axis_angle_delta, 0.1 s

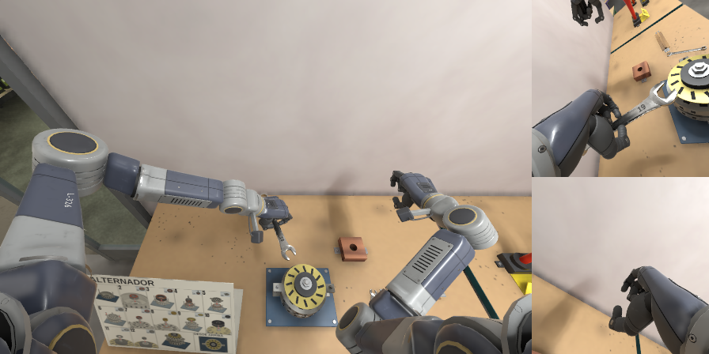R 495 -391 306, 40 0 -91, 91 -1 40, 17, tips 17 24 107, 17 69 108, 6 43 74, -10 40 66, -21 39 60. L 434 -32 207, 3 0 -100, -34 94 -1, 6, tips 18 -31 107, 18 -61 109, 6 -44 66, -10 -42 59, -21 -41 53. Base. Head 0 50. Camera 112 0 838, 64 0 -77, 0 -100 0

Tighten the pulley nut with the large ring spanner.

right position: 0.0 -0.1 0.0; rotation: -0.66 -0.71 0.26 0.1; gripper: 1.7; thumb: 0.0 0.0 0.0; index: 0.0 0.0 0.0; middle: 0.0 0.0 0.0; ring: 0.0 0.0 -0.1; little: 0.0 0.0 0.0
left position: -0.8 -1.4 -0.5; rotation: 0.01 0.03 -1.00 4.6; gripper: 0.0; thumb: 0.0 -0.3 -0.2; index: 0.1 0.5 -0.2; middle: 0.0 0.0 0.0; ring: 0.0 0.0 0.0; little: 0.1 0.0 0.0
base: 0.0 0.0 0.0
